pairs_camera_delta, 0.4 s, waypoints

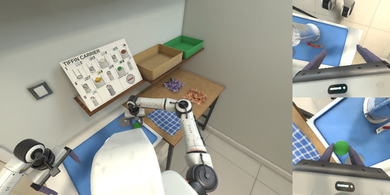R -68 211 987, 5 72 69, -99 12 -5, 59. L -363 359 612, 6 72 69, -40 65 -65, 128. Base. Camera 900, -5 -73 -69

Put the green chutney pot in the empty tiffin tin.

R: position x=-23 y=-77 z=-121 rotation rx=-0.1 ry=+2.1 rz=+2.5 grip=-2 | L: position x=+0 y=+0 z=+0 | base forward=+0 left=+0 turn_left=+0.0
